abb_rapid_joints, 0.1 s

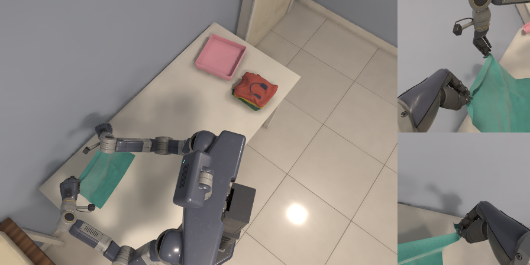R joints 8 50 -32 82 -17 -105 57, 610 -211 257, 10 -11 -99, 69 -71 15, 0, tips 14 36 125, 20 49 125, 4 48 125, -13 47 121, -28 49 109. L joints 22 51 -36 68 80 -64 -52, 632 48 262, 23 -45 -86, -40 76 -50, 0, tips 14 -36 125, 22 -48 125, 4 -49 126, -13 -47 122, -27 -49 109. Torso joints 629. Base. Camera -6 275 1747, 10 -40 -91, -96 -28 2
T_ROB_R: MoveAbsJ [7.9,50.3,-31.5,82.1,-16.8,-104.8,56.6], vmax, fine, tool0;
T_ROB_R: g_MoveTo 0.0;
T_ROB_R: Set_thumb [13.8,36.4,124.6];
T_ROB_R: Set_index [20.5,49.3,125.2];
T_ROB_R: Set_middle [4.0,48.3,125.2];
T_ROB_R: Set_ring [-13.0,46.9,121.2];
T_ROB_R: Set_little [-27.9,49.2,109.4];
T_ROB_L: MoveAbsJ [22.3,50.8,-36.0,67.8,79.9,-64.4,-52.2], vmax, fine, tool0;
T_ROB_L: g_MoveTo 0.0;
T_ROB_L: Set_thumb [14.1,-36.5,124.9];
T_ROB_L: Set_index [21.7,-47.8,124.9];
T_ROB_L: Set_middle [4.3,-49.2,125.9];
T_ROB_L: Set_ring [-12.9,-47.4,122.1];
T_ROB_L: Set_little [-27.1,-48.7,109.1];
Set_torso [628.7];
Set_base [0.0,0.0,0.0];

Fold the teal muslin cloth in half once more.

T_ROB_R: MoveAbsJ [8.0,49.2,-31.8,80.0,-17.5,-101.8,57.6], vmax, fine, tool0;
T_ROB_R: g_MoveTo 0.5;
T_ROB_R: Set_thumb [16.5,53.3,118.6];
T_ROB_R: Set_index [19.7,39.8,122.5];
T_ROB_R: Set_middle [4.1,44.5,123.6];
T_ROB_R: Set_ring [-12.9,46.7,121.1];
T_ROB_L: MoveAbsJ [20.3,51.6,-35.3,62.6,81.1,-63.1,-56.5], vmax, fine, tool0;
T_ROB_L: Set_thumb [16.4,-52.3,119.1];
T_ROB_L: Set_index [20.6,-40.1,121.1];
T_ROB_L: Set_middle [4.7,-44.2,123.3];
T_ROB_L: Set_little [-27.0,-48.7,109.1];
